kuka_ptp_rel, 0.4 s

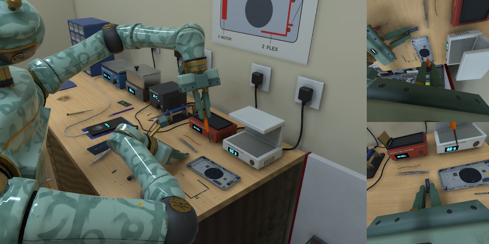R joints 88 7 -90 113 47 -101 -70, 536 106 26, 74 36 -57, 44 -90 1, 12. L joints 129 30 -99 85 -91 88 114, 616 91 158, 8 -33 -94, 99 -2 10, 10. Torso joints 144. Base. Camera 346 -630 529, 24 85 -46, 96 -28 -2

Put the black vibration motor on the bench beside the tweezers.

R: PTP_REL {A1 -0.55, A2 0.00, A3 -0.72, A4 -0.45, A5 -1.20, A6 0.77, A7 0.05}
R: GRIP(8.6)
L: GRIP(0.0)
